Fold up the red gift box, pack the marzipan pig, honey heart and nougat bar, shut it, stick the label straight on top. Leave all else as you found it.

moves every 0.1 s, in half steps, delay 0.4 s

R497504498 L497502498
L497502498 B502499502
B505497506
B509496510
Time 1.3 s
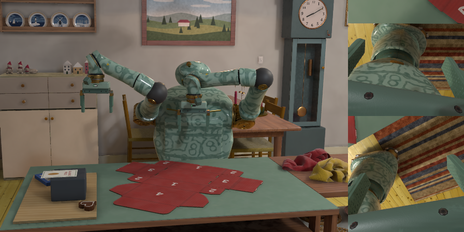C510 R418583719500600500400500505110e479562713 L523605727500600500400500505110e590545716

B510496511
B508497508
hold
B501499501
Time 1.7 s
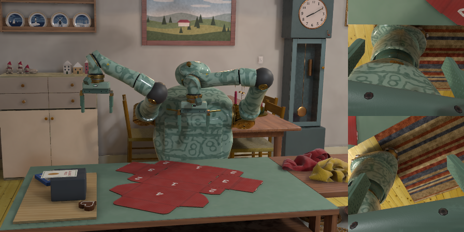C510 R418583716500600500400500503110e479562712 L523605726500600500400500504110e591545716

B501499501
B502499502
B503499503
B504498504
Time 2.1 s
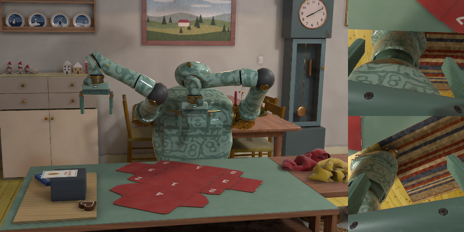C510 R419583711500600500400500502110e480562707 L524605723500600500400500502110e591545714

B505498505
B505498506
B506497507
B507497507
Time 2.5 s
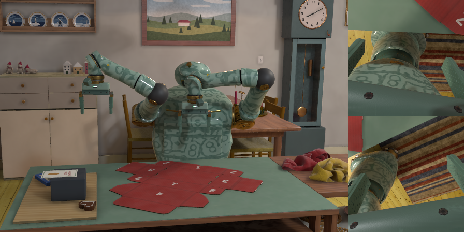C510 R419583710500600500400500501110e481562706 L524605722500600500400500501110e592545714

B507497508
B507496508
B508496509
B509496509
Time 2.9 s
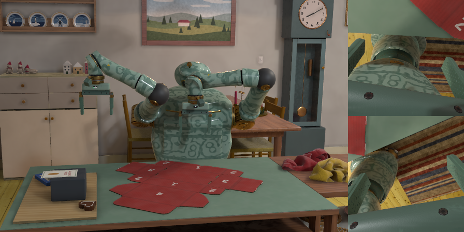C510 R420583705500600500400500499110e481562703 L524605720500600500400500499110e592545713

B509496510
B509496510
B510496510
B510495510
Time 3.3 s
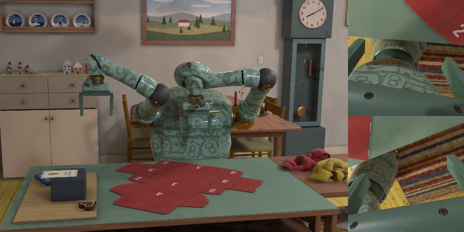C510 R421583699500600500400500496110e482562699 L525605716500600500400500496110e593545711

B510495510
B509496510
B509496510
B509496510
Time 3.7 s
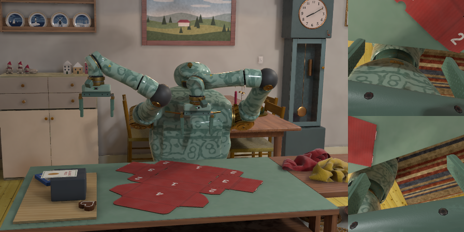C510 R423583692500600500400500493110e484562694 L526605712500600500400500493110e594545709

B509496510
B509496510
B509496509
B508496508
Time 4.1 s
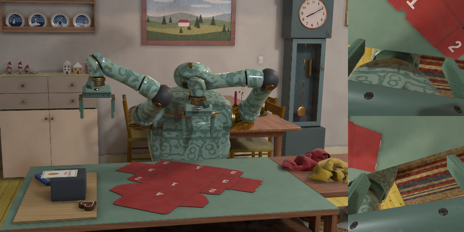C510 R424583685500600500400500490110e486562688 L527605708500600500400500490110e595545707

B507497508
B507497508
B506497507
B506497506
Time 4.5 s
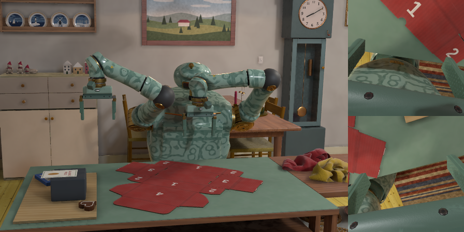C510 R426583678500600500401500487110e487562683 L528605704500600500401500487110e596545706

B505498505
B504498504
B503498503
B503499503
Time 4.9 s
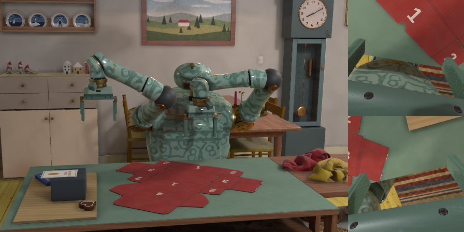C510 R428583674500600500401500485110e489562680 L529605702500600500401500485110e597545704

hold
hold
hold
hold
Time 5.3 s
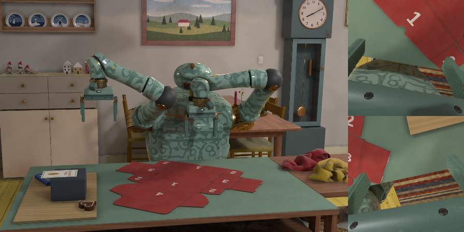C510 R428583670500600500401500484110e490562677 L529605700500600500401500484110e598545703

hold
hold
R497504498
hold
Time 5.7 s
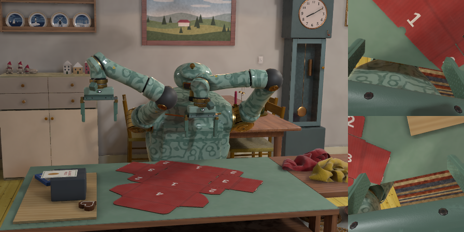C510 R429583670500600500401500484110e490562677 L530605700500600500401500484110e598545703

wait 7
R497504498
hold
hold
hold
hold
hold
R498498499 L497498498e521488518
R497484500e520476523 L497484500e520466533
R496468502498500499500e518460529 L496466502498500499500e519448542
R496456502e518450533 L496454502e519440544
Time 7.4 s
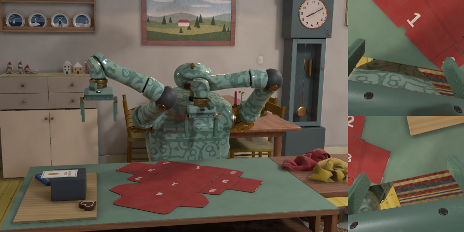C510 R429583670500600500401500484110e490562677 L530605700500600500401500484110e598545703

R497448498e518444536 L496448499e521440546
R499456494e519450534 L498456496500500500500e521448538
R498464496e520456530 L499462494e522454534
R498466496e520458530 L499464494e523458530
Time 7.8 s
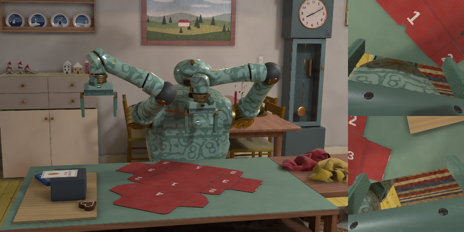C510 R428577671500600499401500484110e489558678 L530599701501600499401500484110e597539707

R496466495e520458530 L497466498e522458527
R498464493e520456530 L496464495e521456528
R498468493e521460528 L498466493e521458528
R499480492502500501500e523470522 L498478493502500501500e523464522
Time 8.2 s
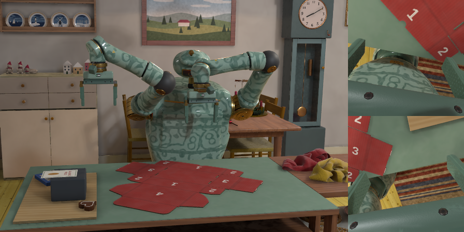C510 R429568671500600499401500484110e488548683 L530590701500600499401500484110e596527714

R499496492
L498500493
L498502493501500498500
L498500496
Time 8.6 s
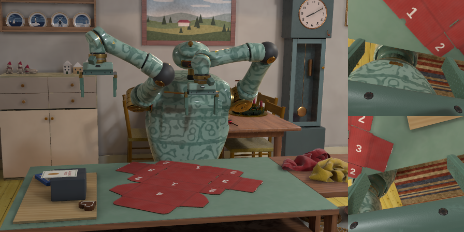C510 R429559671500600499401500484110e487540685 L530581700500600499401500484110e595518717

hold
hold
R496502495
R492502497500500503500
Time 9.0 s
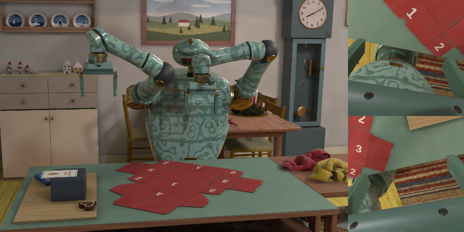C510 R429559670500600500401500484110e487539686 L530581700500600500401500484110e594516717

R487502500501500506500
R482500504502500507500
R476498505503498510500
R472496504504498515500
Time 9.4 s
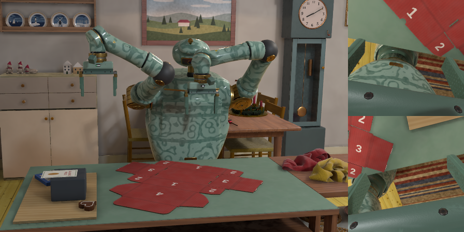C510 R428559670500600500401500484110e487539686 L530581700500600500401500484110e595516717

R468494506504498518500
R464492511506498519500
R462488514508496523500
R459484514508496529500
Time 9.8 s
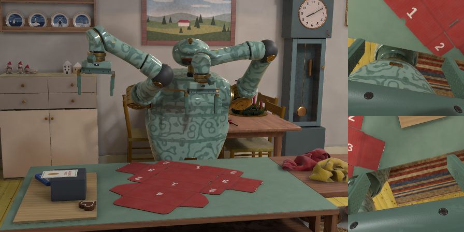C510 R424558672493600501402493483110e486541684 L530580700500600500401500484110e595516717

R459478514512496531500
R458472516514496535500
R461466516516494539500
R465460516519494542500
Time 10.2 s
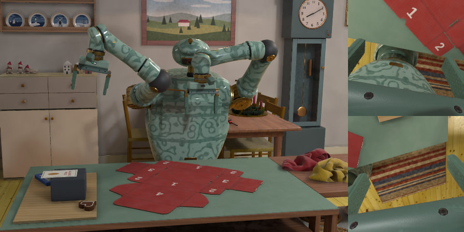C510 R418555674479598504404480480110e484546681 L530580700500600500401500484110e595516717

R472450514524492545500
R478442509527492550500e500552493
R489434504530492553500e495560494
R502428497534490558500e495562496
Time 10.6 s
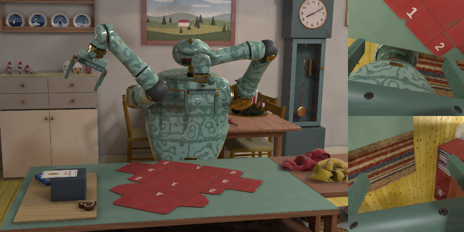C510 R409547679450585513415454472110e481555678 L530580700500600500401500484110e595516717

R520422487539490562500e496566499
R540420477541492566500e492570501
R558422466543494570500e484574505
R574426461542496577500e471580508
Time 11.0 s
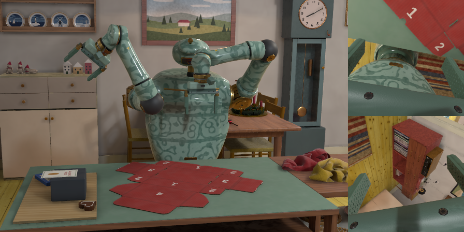C510 R405533682421556524440434455110e476567675 L530580700500600500401500484110e595516717

R588434463533500585500e448586513
R585450477517504590500e417580517
R567466498498502589500e396564522
R549478514486498582500e387544527
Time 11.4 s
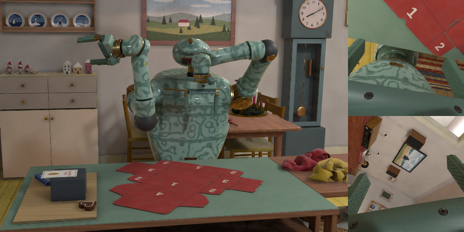C510 R416514676404501527480431431110e471584674 L530580700500600500401500484110e594516717

R545486524481492578500e385526533
R551494528483484580500e384512541
R560504523490478580500e385502546
R572516514497472580500e389488554
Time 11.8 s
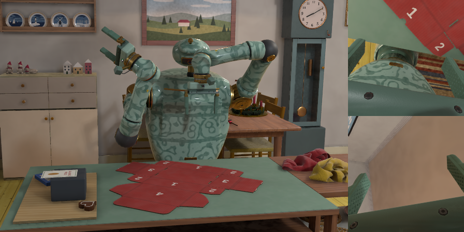C510 R434504674425440527523438425110e451602678 L530580700500600500401500484110e595516717

R582528504509468582500e394476561
R593544493520472583500e401466565
R610570467535488586500e409454567
R621600429544518591500e423442559
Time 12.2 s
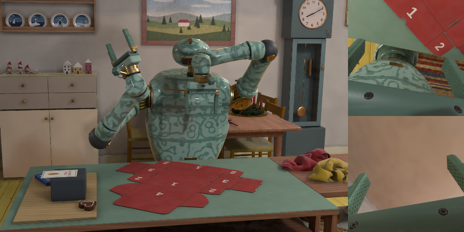C510 R447503679467409526566458438110e423606689 L530580700500600500401500484110e595516717

R609622395540550593500e446448545
R581634376527564590500e470462527
R550636370518562586500e483470512
R527634375517554580500e492476501
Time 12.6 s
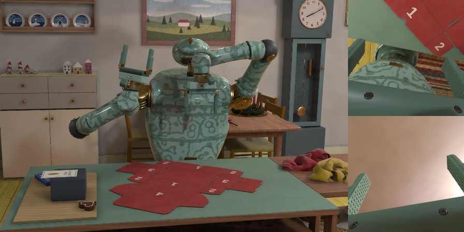C510 R470515675527404504582521447110e399599705 L530580700500600500401500484110e595516717

R510628387522542574500e499484494
R500620407529528564500e502486491
R494610428539518554500
R496602452548508546500
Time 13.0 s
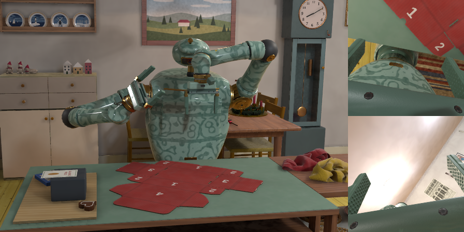C510 R486543649572442463522570433110e390590713 L530580700500600500401500484110e595516717

R499592474552500537500
R500584493557498530500
R501580508558498529500
R499572522555498526500
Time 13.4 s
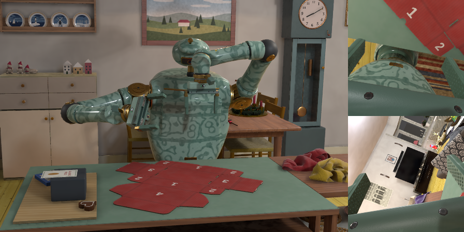C510 R489566634579484441479583449110e389585713 L530580700500600500401500484110e594516717

R494566528551500528500
R488560533549502532500
R481552538544500531500
R476546539539500532500
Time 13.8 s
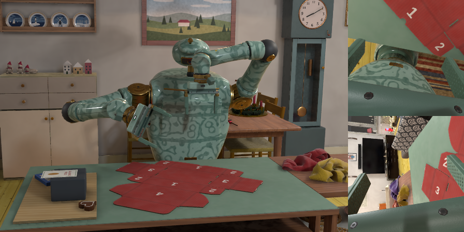C510 R490585633579528445458590485110e391583709 L530580700500600500401500484110e594516717

R470540540536502532500
R467532538532502531500
R464526535526500532500
R463520532524500531500
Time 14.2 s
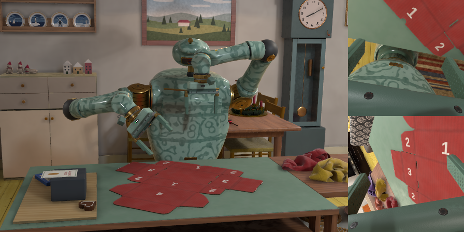C510 R488598643567564463438576520110e393580705 L530580700500600500401500484110e594516717

R461514528520500530500
R461510526517500528500
R463508522515500526500
R464504518512500524500
